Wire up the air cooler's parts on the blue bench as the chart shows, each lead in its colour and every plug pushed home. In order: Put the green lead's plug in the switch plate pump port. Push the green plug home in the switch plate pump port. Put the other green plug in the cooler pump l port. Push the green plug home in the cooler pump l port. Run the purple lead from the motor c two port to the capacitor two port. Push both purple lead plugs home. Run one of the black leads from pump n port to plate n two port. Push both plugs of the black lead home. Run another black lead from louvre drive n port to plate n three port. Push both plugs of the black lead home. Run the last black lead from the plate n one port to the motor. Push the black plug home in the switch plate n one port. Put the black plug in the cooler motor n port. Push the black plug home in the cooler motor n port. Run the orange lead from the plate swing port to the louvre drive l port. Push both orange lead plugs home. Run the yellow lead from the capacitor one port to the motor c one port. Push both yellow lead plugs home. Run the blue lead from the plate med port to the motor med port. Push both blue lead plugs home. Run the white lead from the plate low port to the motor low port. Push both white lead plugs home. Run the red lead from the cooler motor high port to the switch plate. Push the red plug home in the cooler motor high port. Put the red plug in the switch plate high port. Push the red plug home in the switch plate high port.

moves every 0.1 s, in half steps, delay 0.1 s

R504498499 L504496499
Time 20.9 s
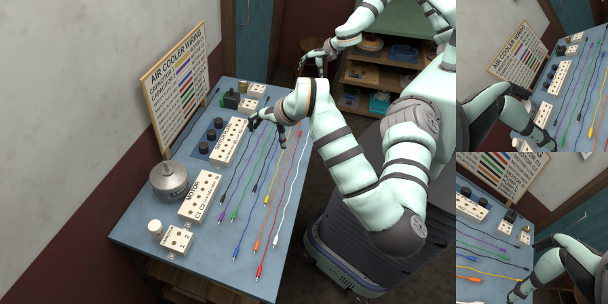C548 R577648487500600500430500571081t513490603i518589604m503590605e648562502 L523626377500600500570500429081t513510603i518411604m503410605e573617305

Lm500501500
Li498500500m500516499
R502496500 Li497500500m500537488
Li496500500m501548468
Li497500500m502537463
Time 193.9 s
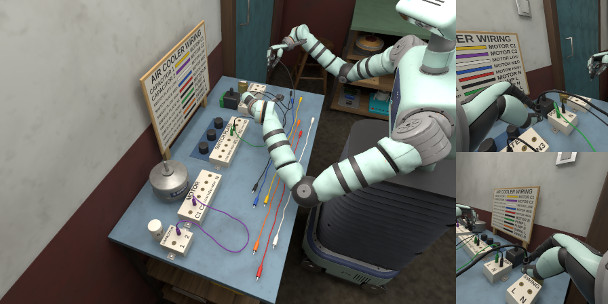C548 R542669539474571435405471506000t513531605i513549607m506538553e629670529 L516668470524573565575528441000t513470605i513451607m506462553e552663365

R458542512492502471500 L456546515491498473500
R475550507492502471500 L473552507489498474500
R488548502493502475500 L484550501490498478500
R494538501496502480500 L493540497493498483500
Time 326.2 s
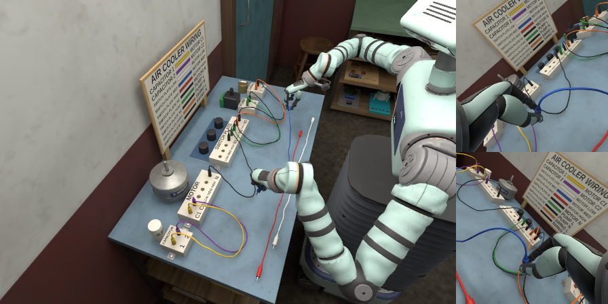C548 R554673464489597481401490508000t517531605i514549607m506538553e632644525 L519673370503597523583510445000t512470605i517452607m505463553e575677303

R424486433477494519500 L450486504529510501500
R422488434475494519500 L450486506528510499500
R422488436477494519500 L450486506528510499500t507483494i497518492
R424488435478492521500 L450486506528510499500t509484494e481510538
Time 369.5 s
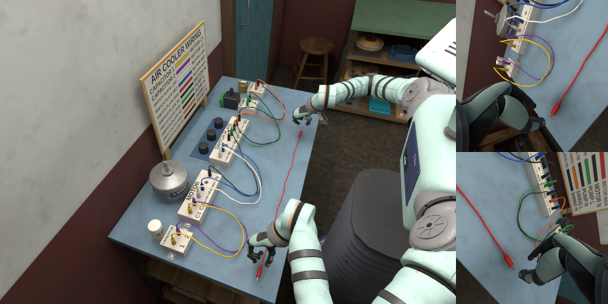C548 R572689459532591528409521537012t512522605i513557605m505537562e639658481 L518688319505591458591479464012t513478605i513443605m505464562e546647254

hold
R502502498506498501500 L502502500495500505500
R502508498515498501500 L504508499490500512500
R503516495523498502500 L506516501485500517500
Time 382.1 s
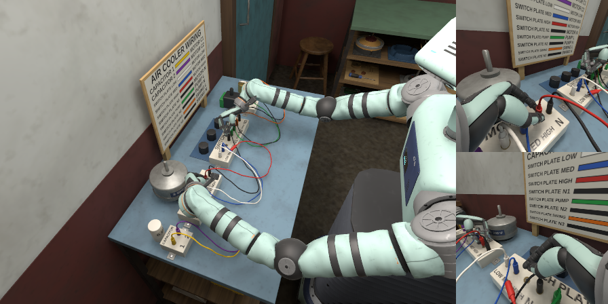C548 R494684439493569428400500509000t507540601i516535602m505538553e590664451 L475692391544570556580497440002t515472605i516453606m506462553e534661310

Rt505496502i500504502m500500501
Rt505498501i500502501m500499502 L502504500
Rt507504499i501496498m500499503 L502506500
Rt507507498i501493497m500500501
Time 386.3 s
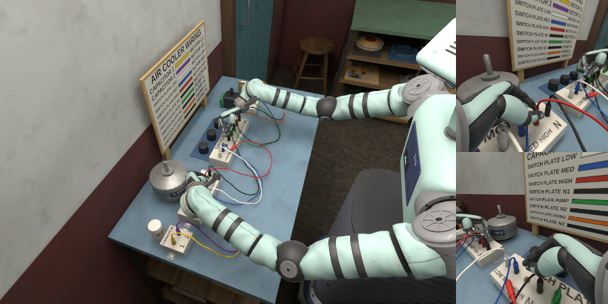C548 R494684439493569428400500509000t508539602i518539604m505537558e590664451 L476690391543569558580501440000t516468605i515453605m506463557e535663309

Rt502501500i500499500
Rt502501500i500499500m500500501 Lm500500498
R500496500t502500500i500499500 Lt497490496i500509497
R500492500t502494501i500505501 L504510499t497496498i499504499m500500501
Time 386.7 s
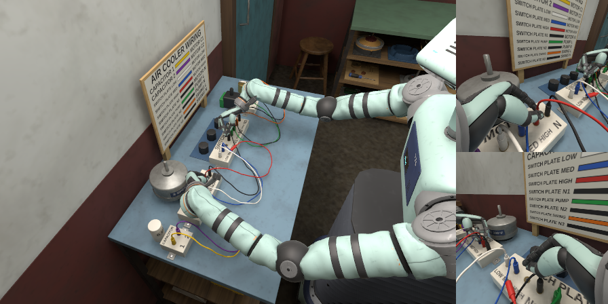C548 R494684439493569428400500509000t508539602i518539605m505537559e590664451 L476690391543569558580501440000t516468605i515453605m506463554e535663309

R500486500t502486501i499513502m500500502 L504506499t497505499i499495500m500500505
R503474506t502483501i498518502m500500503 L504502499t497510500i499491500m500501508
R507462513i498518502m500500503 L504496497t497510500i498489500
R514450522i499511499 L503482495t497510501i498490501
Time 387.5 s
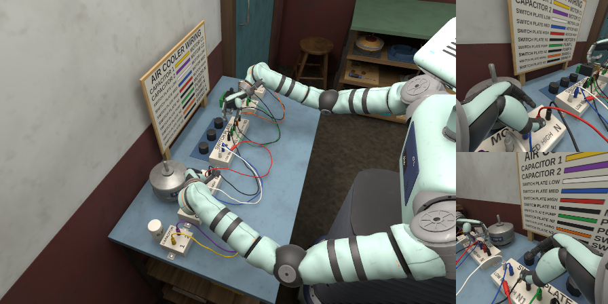C548 R501670450493570429400500509013t511521604i515557606m505537562e595661460 L475682389542572556580500440013t513479604i513443605m506464562e533660305

R566482569 L518444507481502518500
R568482566t501500500 L523446516476502521500
R560482560i499499500 L527452521472504524500
R546486546t501501500 L529466523472504524500
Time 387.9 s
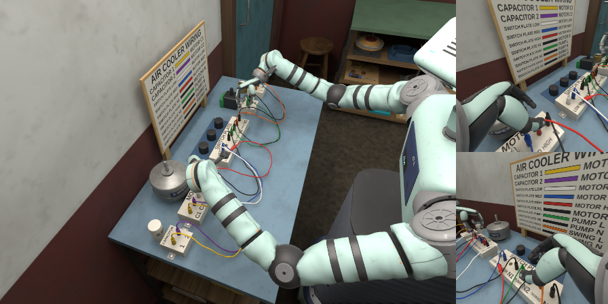C548 R514667464493569428400500509013t512521604i513557605m505537562e603661467 L479672391532584543579501439012t513478604i513443605m506464562e531655303

R530490529 L531480523472504524500
R514494511 L531492524472504524500
L534498526472504524500
L534500526470504524500
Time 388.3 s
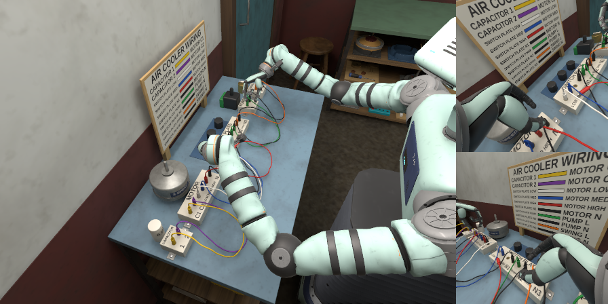C548 R519665469493569428400500509012t512522604i513556605m505537562e608660470 L485670397514597520577502436012t513478604i513443605m506464562e528648309

R504496497 L536500526470504524500
L536498526472502526500
L536500528472502526500
L534500526470504524500
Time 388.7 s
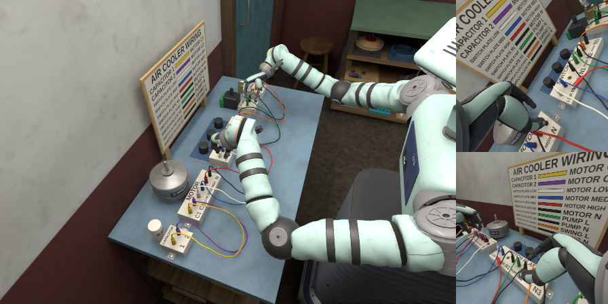C548 R519665469493569428400500509012t512522604i513556605m505537562e608660470 L491670402498600500575502434012t513478604i513443605m506464562e528645315

L534502526472504524500
L533502524474504523500
L529500521476502521500
L521498516483502516500
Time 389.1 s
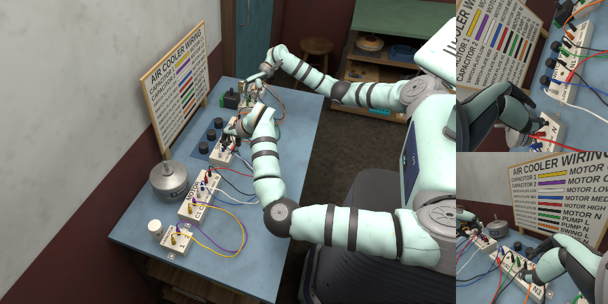C548 R519665469494569428400500509012t512522604i513556605m505537562e608660470 L497671408480596480573501432012t513478604i513443605m506464562e529642326

L514498508489502508500
L508498500494500503500
hold
hold
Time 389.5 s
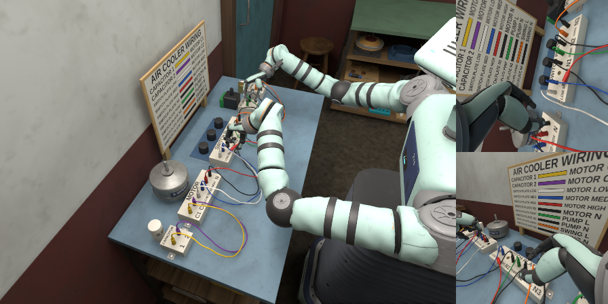C548 R519665469494569428400500509012t512522604i513556605m505537562e608660470 L500671410474593472573500432012t513478604i513443605m506464562e531641332

hold
R502496498
hold
R501494496 L501498496
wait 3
B502494500
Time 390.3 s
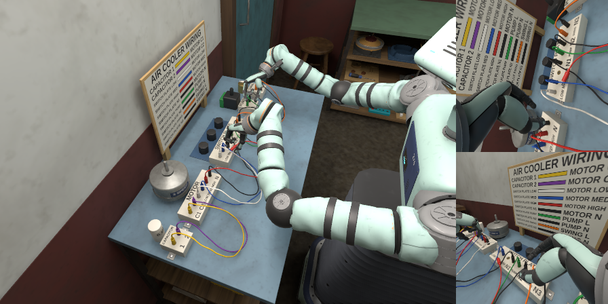C548 R519665469494569428400500509012t512522604i513556605m505537562e608660470 L500671409475593472573500432012t513478604i513443605m506464562e531641331

B506481500
B510467500
B513459500
B513458500
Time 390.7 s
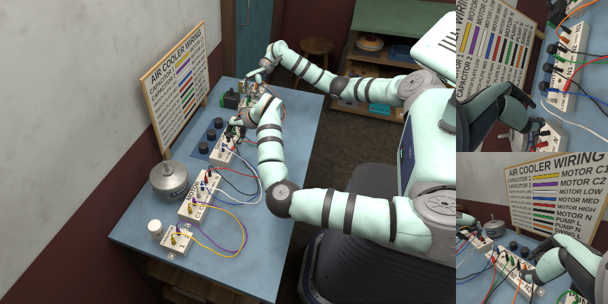C548 R519665479494570429400500509012t512522604i513556605m505537562e608660479 L500671419475593473573500431012t513478604i513443605m506464562e532641340

B511466500
B506481500
hold
hold
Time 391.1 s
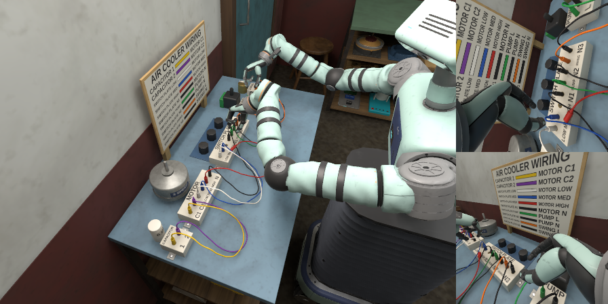C548 R520665493494569428400500509012t512522604i513556605m505537562e609660494 L501672433474593472573499432012t513478604i513443605m506464562e532641354

hold
hold
hold
hold
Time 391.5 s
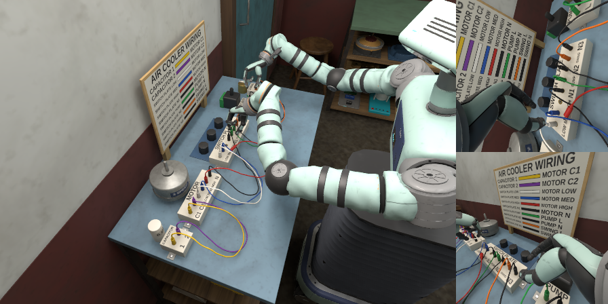C548 R520665492494569428400500509012t512522604i513556605m505537562e609660493 L501671432475593473573500432012t513478604i513443605m506464562e533641354

hold
hold
hold
hold
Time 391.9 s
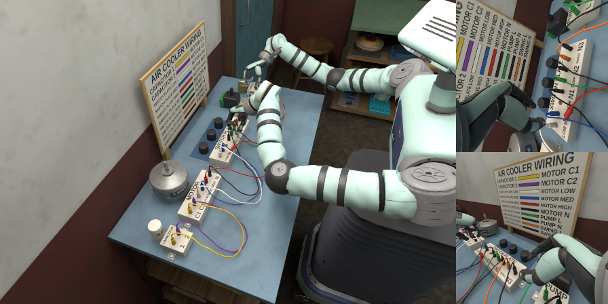C548 R520665492494569428400500509012t512522604i513556605m505537562e609660493 L501671432475593473573500432012t513478604i513443605m506464562e533641354

L502504500
L502514498
L501524496
L501530496
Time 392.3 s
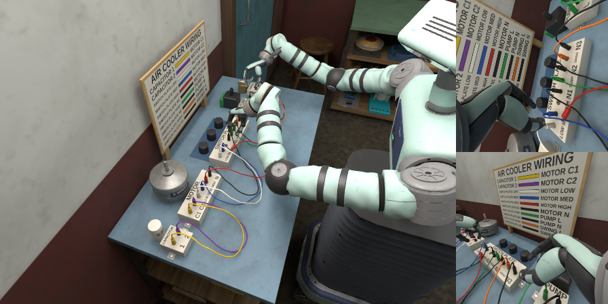C548 R520665492494569428400500509012t512522604i513556605m505537562e609660493 L501674432475593472573500432012t513478604i513443605m506464562e533642354

L501526496
L502516498
L504506497
hold
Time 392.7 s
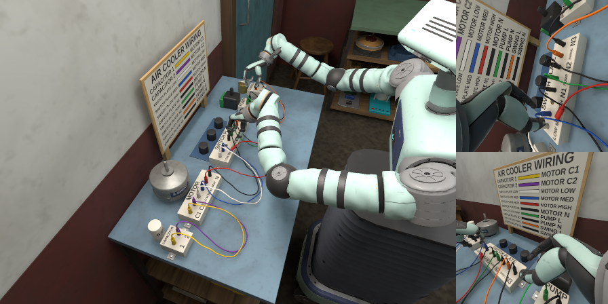C548 R520665492494569428400500509012t512522604i513556605m505537562e609660493 L501679432475593472573500432012t513478604i513443605m506464562e534645354

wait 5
L502496498
hold
hold
L502500500497498505500
L504506499492496510500
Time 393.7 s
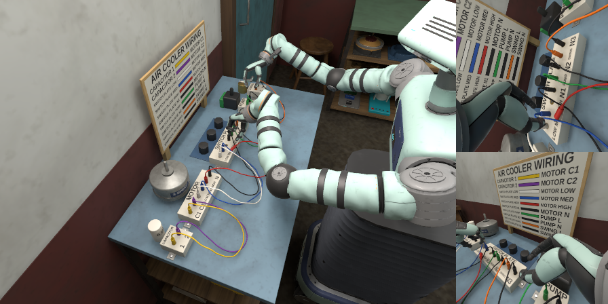C548 R520665492494569428400500509012t512522604i513556605m505537562e609660493 L501680432474592472573500432012t513478604i513443605m506464562e534645354

L506516501484496513500
L506524501477494519500
L506528501476492521500
L506534501476492521500
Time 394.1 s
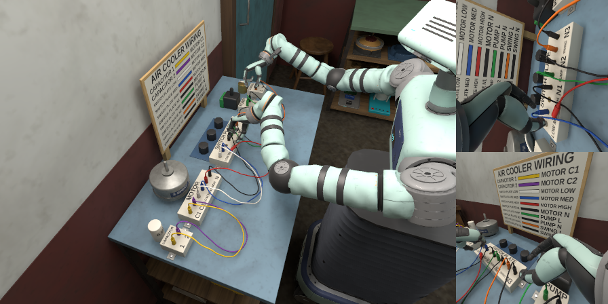C548 R520665492494569428400500509012t512522604i513556605m505537562e609660493 L501683432467586461575499434012t513478604i513443605m506464562e537646359

L504536501479494520500
L504536499483496518500
L504530497490498510500
L502522498496498503500
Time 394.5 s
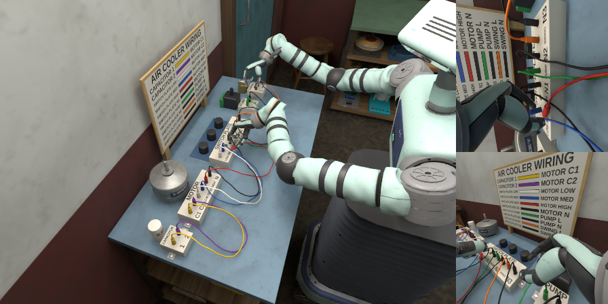C548 R520665492494569428400500509012t512522604i513556605m505537562e609660493 L502692433457571445579500439012t513478604i512444605m506464562e544649369

L502514498
L501508496
hold
Li501499500
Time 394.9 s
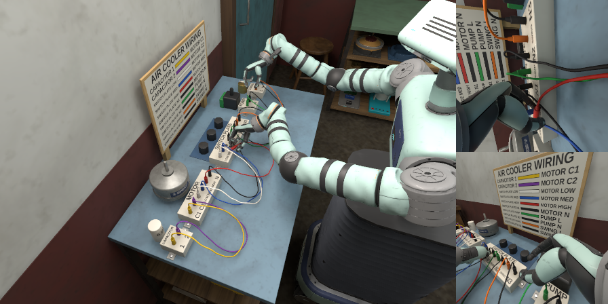C548 R520665492494569428400500509012t512522604i513556605m505537562e609660493 L502695433457571444579500439012t513478604i512444605m506464562e545650369

hold
hold
Lt500495500i500504500
L502500498
hold
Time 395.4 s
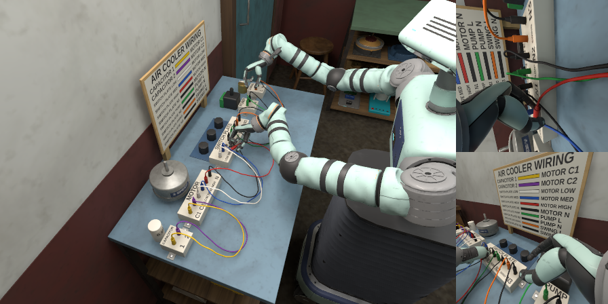C548 R520665492494569428400500509012t512522604i513556605m505537562e609660493 L502695433457571444579500439010t513477604i512444605m506464562e545650369

Lt500496500i501505500
Lt500496500i501506500
L501502496t500496500
Lt500496500i501508499
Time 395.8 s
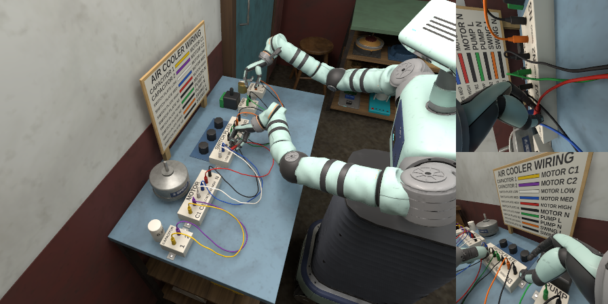C548 R520665492493569428400500509012t512522604i513556605m505537562e609660493 L502695433456571444579501439004t513471604i512445606m506464562e545650369

Lt500496500i501509499
Lt499496500
Lt500500499i501508499
Lt501494498i502511497
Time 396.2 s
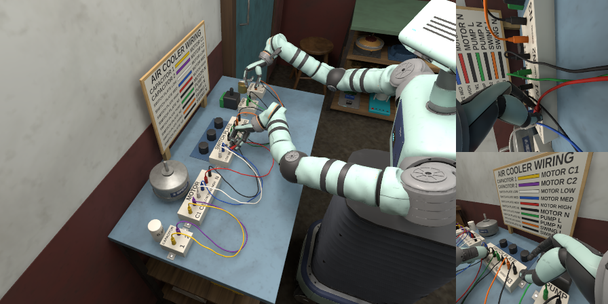C548 R520665492493569428400500509012t512522604i513556605m505537562e609660493 L502695433456571444579501439001t512469605i512447607m506464562e545650369

Lt501488496i503517495m500500498
Lt501485495i503520493m500500497
hold
Lm500500497
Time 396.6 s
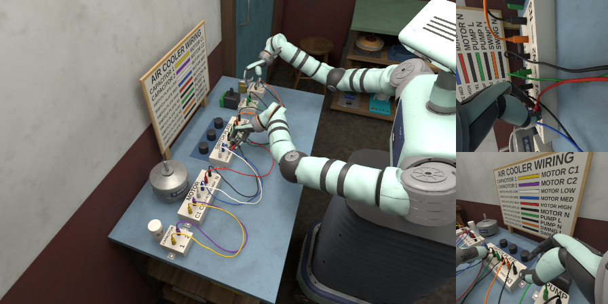C548 R520665492494569428400500509012t512522604i513556605m505537562e609660493 L502695433456571444579501439000t513467604i512447607m506464560e545650369

Lm500500497
hold
hold
Lm500500497
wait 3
Lm500499499
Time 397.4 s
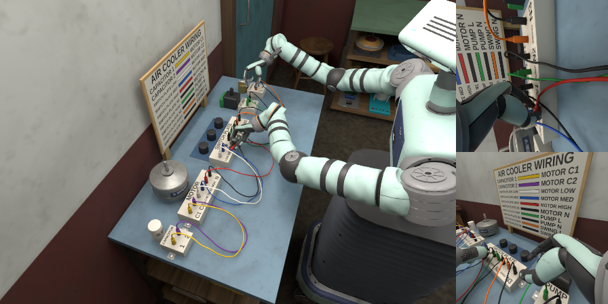C548 R520665492493569428400500509012t512522604i513556605m505537562e609660493 L502695433456571444579501439000t512467604i512447607m506463554e545650369

hold
L506500499
L511494504
L516486507
L518476509t501489496i503516494m500499499
L518466507t501493498i502512496e500482512
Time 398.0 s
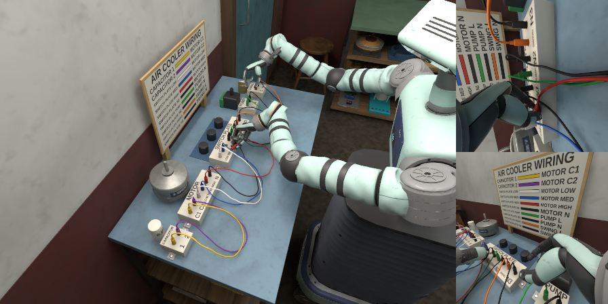C548 R520665492494569428400500509012t512522604i513556605m505537562e609660493 L504693435457571444579500439000t512467604i513448607m506463553e546650371

L515456503t501494498i502511497m499500500
L510456500m500501501
L506464497m500501502
L503474495
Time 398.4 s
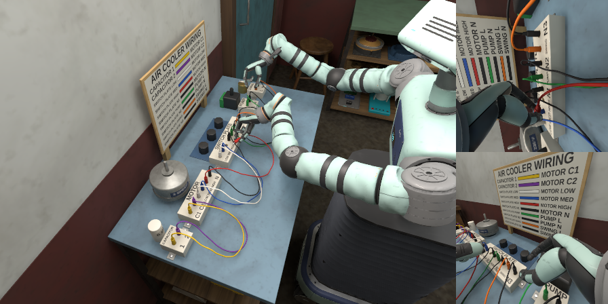C548 R520665492494569428400500509012t512522604i513556605m505537562e609660493 L506685436457571444579500439001t513469605i513449606m505463553e545647371

hold
hold
hold
hold
L503492495504500497500
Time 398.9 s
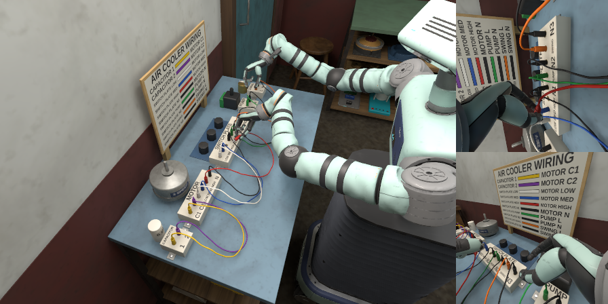C548 R520665492494569428400500509012t512522604i513556605m505537562e609660493 L506683436457571444579500439001t513469605i513450606m506463555e544646371

L503488495509502494500
L503482493518502488500
L502476491526502485500
L502472491529502482500t501491498
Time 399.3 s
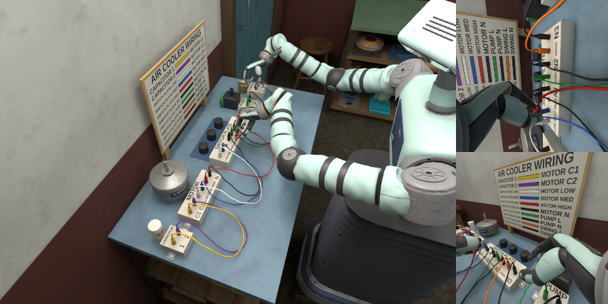C548 R520665492494569428400500509012t512522604i513556605m505537562e609660493 L507682436460577450579501438001t513469605i513450606m506463555e542646368

L503470493529504482500t501490497i502511496
L503470493529504482500t501488497i502513496m500500499e476496462
L500470492531502480500t501487496i502514495
L500472492531502480500t501486495i502515495m500499498
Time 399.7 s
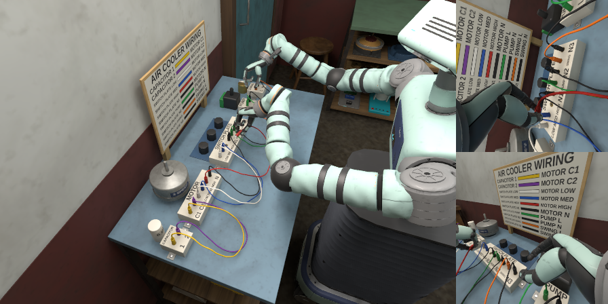C548 R520665492494569428400500509012t512522604i513556605m505537562e609660493 L507675435472592473577505437000t513469605i514450606m506463554e535647357

R501496496 L498476492531504480500t501487495i502514495
R501498494 L495480493531504482500t501489496i502513496
R498498492 L491484494531504482500t501488496i502514495
R498498492 L485488495531504480500t501492498i501510497
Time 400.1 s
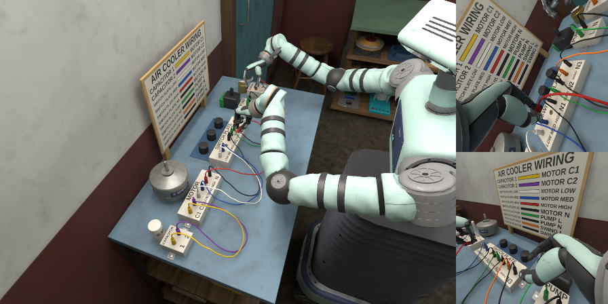C548 R520665492494569428400500509012t512522604i513556605m505537562e609660493 L507671435485599497577509436001t513469605i513450606m506462553e533649348

R498498492 L482494493531502480500t501490497i502511496
R498500492 L483494495531502482500t501491497i502510497
R498500490 L483494495531504482500t501491497i501509497m500501501
R498498490 L482494493531504480500
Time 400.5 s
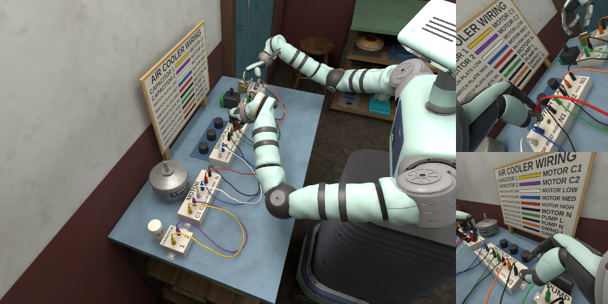C548 R519666490494569428400500509012t512522604i513556605m505537562e609661493 L503670435500598520577513437001t513469605i514450606m506462553e533653340

R498498492 L480494494531504480500t501490497i501511497
R498500492 L481496496531504482500t501491497i502510497
R498500490 L483496495531502482500t501490497i502511497
R498498490 L483496495531502482500t501488496i502513496
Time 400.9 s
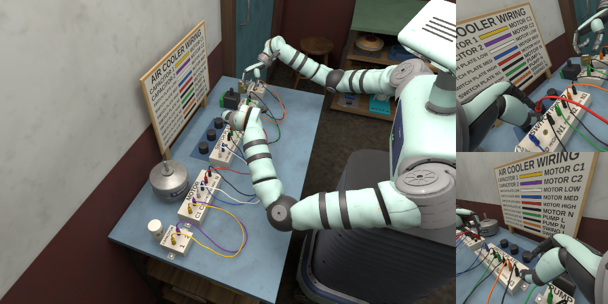C548 R519666489494569428400500509012t512522604i513556605m505537562e609661492 L500669435513591539577516438001t513469605i513450606m506463554e534657336

R498498490 L483498495531504482500t501492498i501509497
R495502485 L483504497527502481500
R492506479 L483516497518500478500m500500501
R486508470 L484536501508500478500t501491497
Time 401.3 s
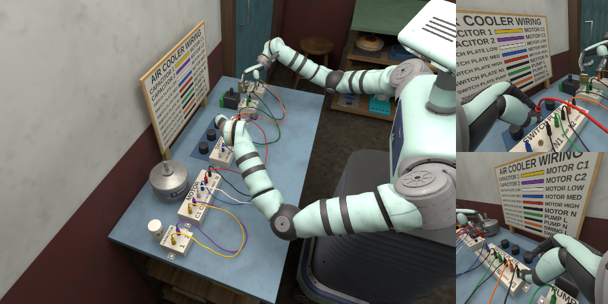C548 R518667487494569428400500509012t512522604i513556605m505537562e608662491 L496669435527577558578518440001t513470605i513450606m506463554e536662333

R480512461 L486550503500500478500
R480512461 L490548502496500480500t501490497
R485510466 L494540501495500483500t501490497i502511497
R491506475 L498528498496500489500t501488496i502513496m500500499
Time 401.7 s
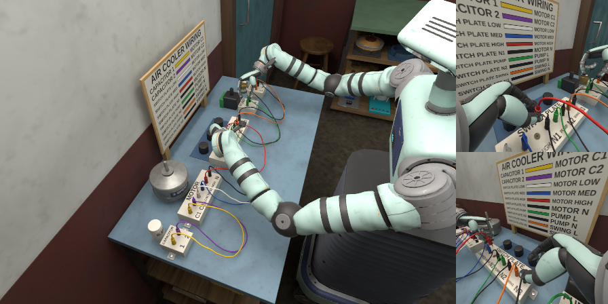C548 R514670480494569428400500509012t512522604i513556605m505537562e606664488 L493679436539570559580506440001t513469605i513450606m506463554e537663337

R495502485 L500514498497500494500t501490497i502511497
R498498492 L502504500t501491497i502510497
Lt501492497i502509497
Li501509497m500500501
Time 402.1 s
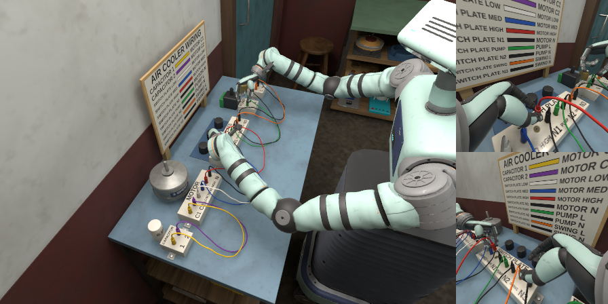C548 R512672476494569428400500509012t512522604i513556605m505537562e605665487 L492684436544569558580500440000t513469605i514450607m506463554e537663339

hold
hold
hold
hold
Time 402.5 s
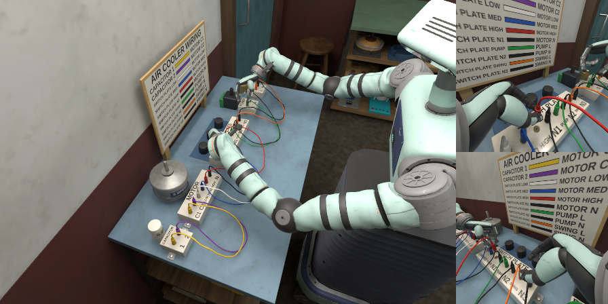C548 R512672476494569428400500509012t512522604i513556605m505537562e605665487 L492684436543569558580500440001t513469605i513450606m506463554e537663339

hold
R502496500
hold
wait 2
L504504497499500496500
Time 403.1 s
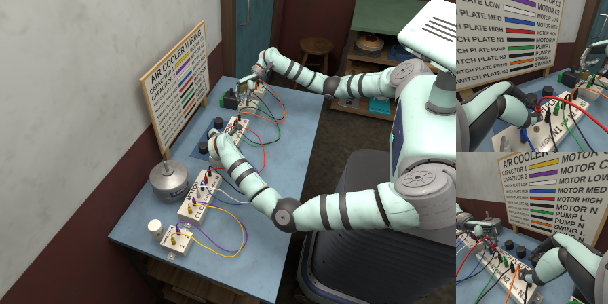C548 R512672477494569428400500509012t512522604i513556605m505537562e605665487 L492684436543569558580500440001t513469605i513450606m506463555e537663339

L503512495496500491500
L503516495496500491500
L504516497497500493500
L504512497497500494500
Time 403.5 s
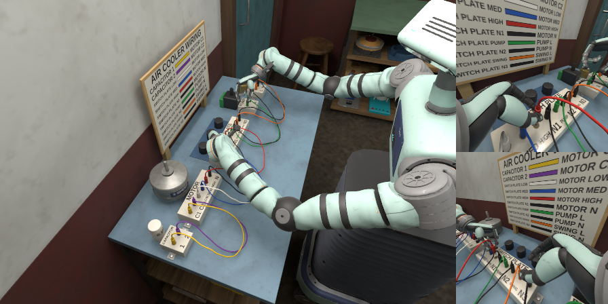C548 R512672477494569428400500509012t512522604i513556605m505537562e605665487 L493687436547568556580495440001t513469605i513450606m506463555e538663340

R504496497 L504508497
L504506497
L502506498
hold
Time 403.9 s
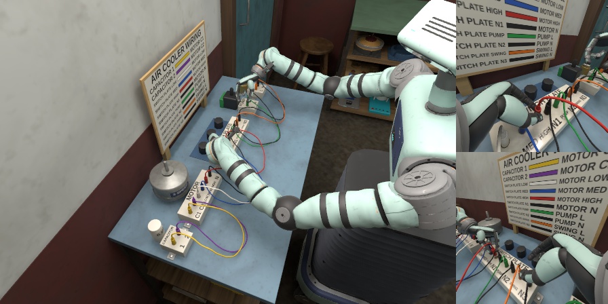C548 R512672477494569428400500509012t512522604i513556605m505537562e605665487 L493690436549568555580492440001t513469605i513450606m506463554e538663341

Lt501491498i502511497
Lt500489497i502512496
Lt500488496i502513495m500500499
Lt500486496i502514495
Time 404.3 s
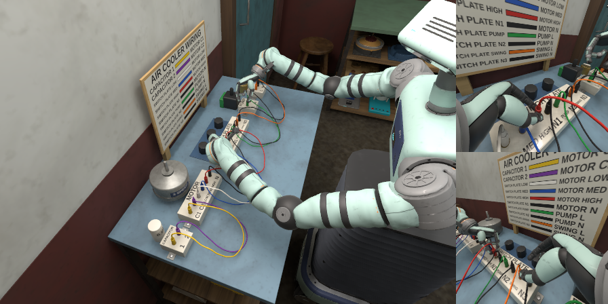C548 R512672477494569428400500509012t512522604i513556605m505537562e605665487 L493690436549568555580492440001t513470605i513450606m506463554e538663341

Lt501484495i503516494
Lm500499499
L502500498
L502500498
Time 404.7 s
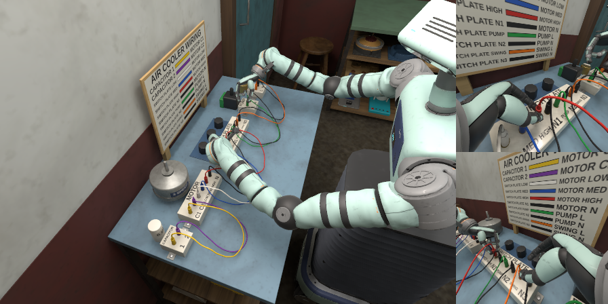C548 R512672477494569428400500509012t512522604i513556605m505537562e605665487 L493690436549568555580492440000t514469605i514450606m506463554e538663341

L502502498
hold
L502502498
hold
